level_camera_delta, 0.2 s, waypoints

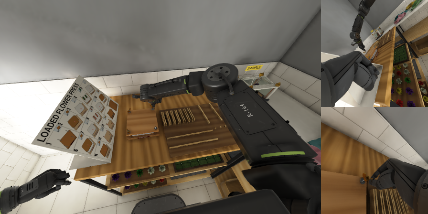R -39 485 484, 0 100 1, 33 -1 94, 0, tips 13 35 104, 14 45 105, 6 38 53, -9 36 47, -18 35 43. L -349 490 76, 30 92 25, -71 39 -59, 0, tips 17 -37 68, 15 -40 104, 5 -37 63, -9 -34 56, -19 -33 51. Base. Head -10 46. Camera 1397, 0 72 70, 100 0 0

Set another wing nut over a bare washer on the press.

R500502500507500500500t502511496i501489495m500499501r500500500l500500500 L500500500500500500501t500500500i500500501m500500500r500500500l500500500 B500500500
